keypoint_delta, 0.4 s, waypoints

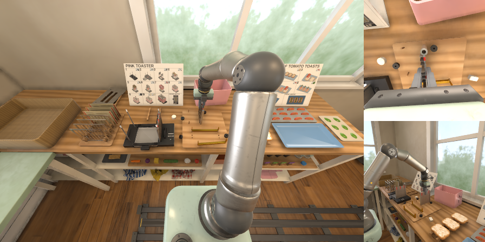R 125 539 572, 0 100 0, 100 0 0, 11. Base. Camera 1480, 0 77 64, 100 0 0

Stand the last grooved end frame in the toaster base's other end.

R500469500511500500489500500
